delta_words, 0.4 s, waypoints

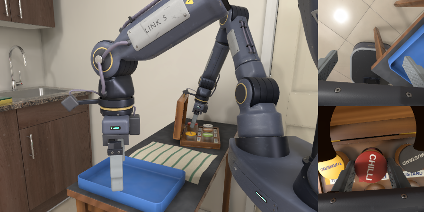R 176 334 1104, -26 96 6, 23 0 97, 51. L -82 229 431, 0 100 0, -12 0 99, 110. Base. Camera 411, 0 21 98, 100 -1 0

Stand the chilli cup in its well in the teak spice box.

R left 1 down 4 away 1 ccw 1 close 11 L right 0 B500500500
